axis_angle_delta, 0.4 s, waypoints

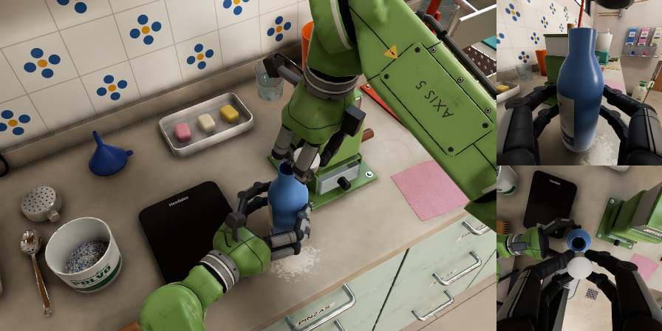R 619 -52 245, 16 5 -99, 34 -94 0, 13, tips 19 -13 146, 18 16 145, -18 16 145, -18 -15 145. L 646 -35 111, 38 -92 -11, -93 -38 0, 58, tips 18 38 146, 18 -36 146, -18 -36 146, -18 38 146. Camera 292 177 694, 60 -26 -75, -46 -88 -7

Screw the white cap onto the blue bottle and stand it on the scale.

right position: 1.2 0.7 -1.2; rotation: 0.62 -0.25 -0.75 0.7; gripper: 0.0; thumb: -0.1 1.8 -0.9; index: 0.2 -2.6 -1.2; middle: 0.2 -2.6 -1.2; ring: 0.2 2.5 -1.2
left position: 0.0 0.0 0.0; gripper: 4.4; thumb: 0.0 -2.0 -0.5; index: 0.0 3.0 -0.8; middle: 0.0 3.0 -0.8; ring: 0.0 -3.1 -0.8
